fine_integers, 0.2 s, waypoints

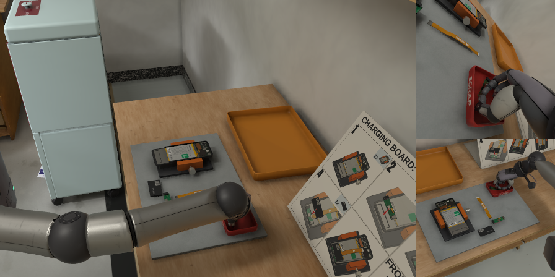R 639 -210 833, 4 6 -100, 55 83 7, 0, tips 15 31 91, 16 46 92, 6 38 52, -8 36 47. Base. Camera 383 -870 1574, 22 78 -58, 96 -27 1
63938,-20963,83277,8987,29877,1104,0,1471,3062,9059,1564,4568,9227,566,3807,5249,-835,3570,4726,0,0,0

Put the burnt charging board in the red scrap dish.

63865,-21045,83377,8986,29888,1077,0,1571,3062,9059,1564,4468,9227,566,3811,5243,-833,3573,4718,-2,11,0
